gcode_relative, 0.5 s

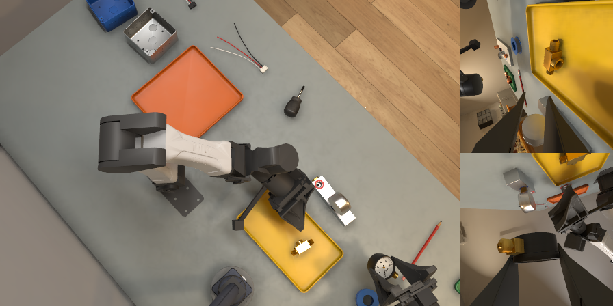R 265 -176 955, 23 91 -33, -96 28 9, 51. L 209 7 872, 17 -86 -47, 25 50 -83, 28. Camera 40 53 1970, 15 16 -98, 74 -68 0

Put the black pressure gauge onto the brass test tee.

T1 G91 G1 X0.0 Y0.1 Z0.0 A0.0 B0.0 C0.0 S41.3
T2 G91 G1 X23.8 Y-62.6 Z85.8 A-5.3 B5.2 C8.6 S28.1
